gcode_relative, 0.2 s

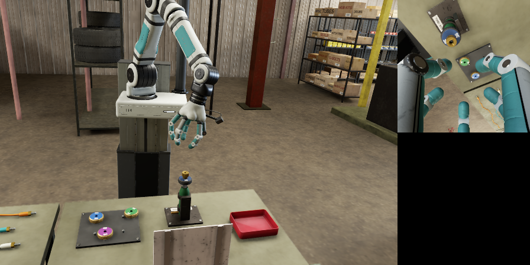R 481 191 342, 6 -27 -96, 31 -91 27, 65, tips 0 -41 147, 38 -13 146, 24 33 147, -24 33 147, -38 -13 146. Base. Camera 1567 128 786, -93 10 -35, 8 99 6

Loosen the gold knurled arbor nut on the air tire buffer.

G91 G1 X-1.7 Y3.3 Z-9.8 A4.1 B-1.4 C-14.0 S65.7
